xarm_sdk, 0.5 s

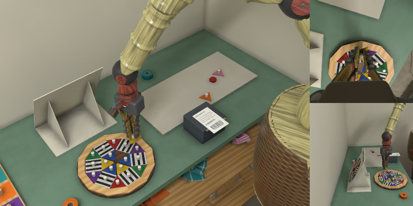R 598 186 76, 0 -1 -100, -100 -1 0, 11. Camera -24 866 1066, 44 -58 -68, -82 -57 -5
arm.set_servo_cartesian([598.1, 186.2, 76.3, 179.8, -0.6, -89.6])
arm.set_gripper_position(68)

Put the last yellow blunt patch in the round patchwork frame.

arm.set_servo_cartesian([608.8, 257.1, 62.6, 180.1, -0.2, -96.1])
arm.set_gripper_position(45)
